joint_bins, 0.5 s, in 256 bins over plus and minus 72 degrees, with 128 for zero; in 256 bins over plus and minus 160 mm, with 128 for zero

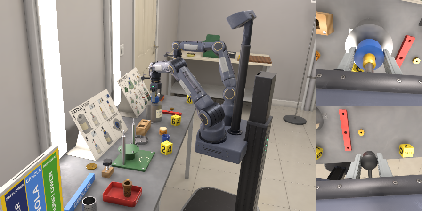R joints 9 29 12 65 -26 88 -12, 537 -311 1047, 0 0 -100, 26 -96 0, 31. L joints -27 57 4 58 -21 76 -125, 560 -37 938, 1 0 -100, 32 -95 1, 54. Torso joints 466. Base. Camera -445 1761 1667, 45 -82 -35, -87 -49 3

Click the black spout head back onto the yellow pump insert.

128 128 128 128 128 128 128 0 132 128 137 128 120 129 85 104 128 128 128 128
